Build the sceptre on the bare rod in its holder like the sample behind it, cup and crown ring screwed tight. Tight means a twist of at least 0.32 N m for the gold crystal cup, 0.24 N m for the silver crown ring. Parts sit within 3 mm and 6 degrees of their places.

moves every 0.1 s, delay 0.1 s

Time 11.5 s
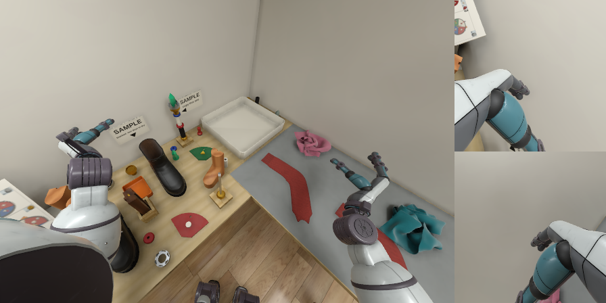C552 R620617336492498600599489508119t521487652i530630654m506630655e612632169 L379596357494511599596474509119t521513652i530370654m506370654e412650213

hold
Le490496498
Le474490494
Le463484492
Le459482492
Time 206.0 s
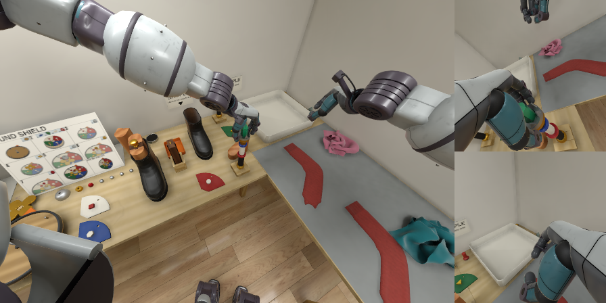C552 R584594376463587533561497579019t524531633i525585635m509555593e664555249 L519615367499600500425499434058t521481653i534403655m509403655e402500337

L500500500500460500500
L501500500501451500500e530511515
L501502500501445500500e546508519
L501500500501441501500e556507520
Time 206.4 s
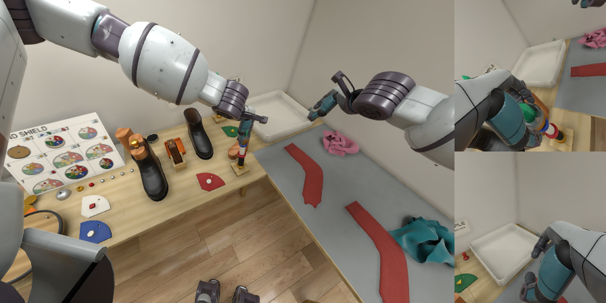C552 R584595376463587532561497579019t524531633i525585635m509555593e665555250 L519615368501600499474499404058t521481653i534403655m509403655e407507341

L501500500500440501500e560508518
L500500500500440502500
L500500499500440502500e554514512
L500501498500440502500e551509508
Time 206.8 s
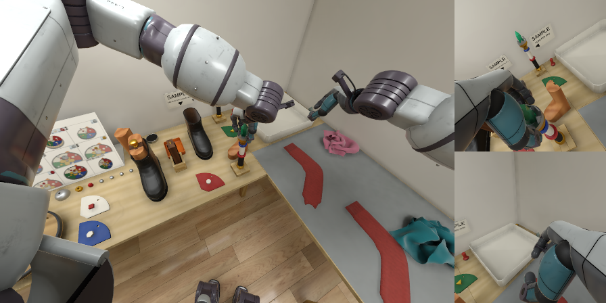C552 R584594376463587533561497579019t524531633i525585635m509555593e664555249 L519614367502600499555498417058t521481653i534403655m509403655e427510348

L500501498500440501500e543510506
L500501498499455502500
L500501499499478502500
hold
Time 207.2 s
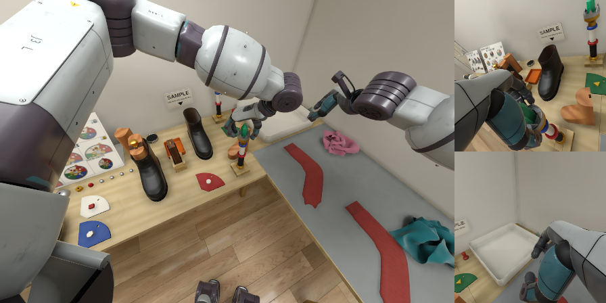C552 R583594375463587532561497579019t524531633i525585635m509555593e664555249 L518615366501600500596499473058t521481653i534403655m509403655e441515350

hold
hold
hold
Lt500498500i500502500m500503500
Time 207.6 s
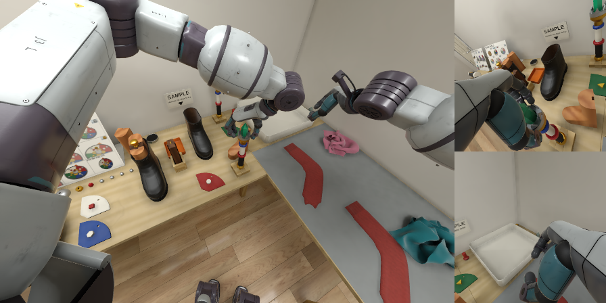C552 R584594376463587533561497579019t524531633i525585635m509555593e664555249 L519614367501600500597499474058t521481653i534403655m509403655e443516351

Lt500495500i500505500m500505500
Li500506500m500505500
Lt500501500i500506500m500505500
L500500500t500502500i500506500m500505500
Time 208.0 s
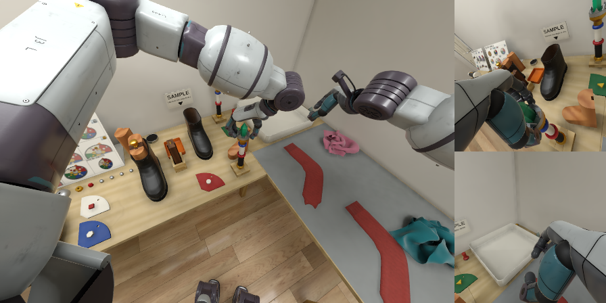C552 R584594376463587532561497579019t524531633i525585635m509555593e664555249 L519615366500600500597500474049t521478653i534408655m509408655e443516350

L500500500500501500500i499500500m500505500
Lm500506500
L500500500500502500500t500496500i500503499m500502499
L500500500500502500500t501488499i500508499m500504498
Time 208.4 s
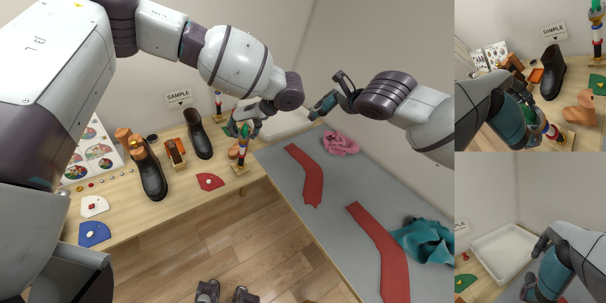C552 R584594376463587533561497579019t524531633i525585635m509555593e664555249 L519614367500600500596500473049t521481653i533410655m509413655e443516350

L500500500500503500500t501480497i499511498m499507497
L500500500499504500500t501479496i499510498m499509497
L500500500499507500500t501479496i499512498m499510497
L500500501500516500500m500510497
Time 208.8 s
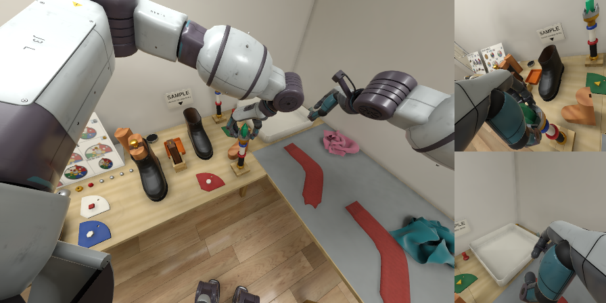C552 R584594376463587533561497579019t524531633i525585635m509555593e664555249 L519615367500600499595499468045t522478653i534412655m509414654e443516350

L501500501500528500500e489486496
L501500500500541500500
L501500500500550500500e470482493
L500500499500554500500
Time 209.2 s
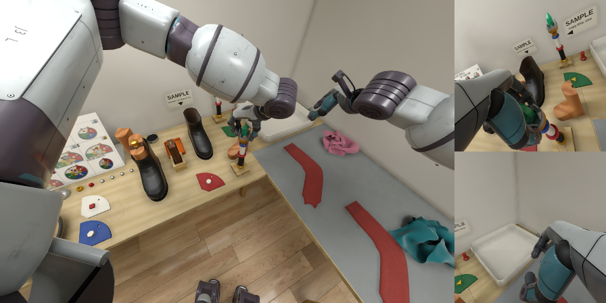C552 R584594376463587533561497579019t524531633i525585635m509555593e664555250 L519615368500600499572500430045t522478653i534412655m509414654e439512350

L500500499500556499500e452486489
L500500500500556499500
L500500500500556499500e445492484
L499500499499555499500
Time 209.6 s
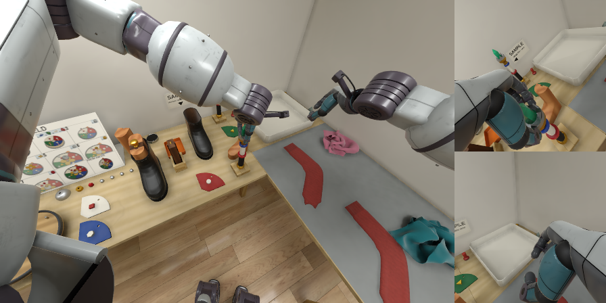C552 R584594376463587533561497579019t524531633i525585635m509555593e664555249 L520615367498600499502500400045t522478653i534412655m509414654e422506345

L499500499499555499500e454494482
L499500499499551499500
L499501499499548499500e485478486
L500500500499538499500
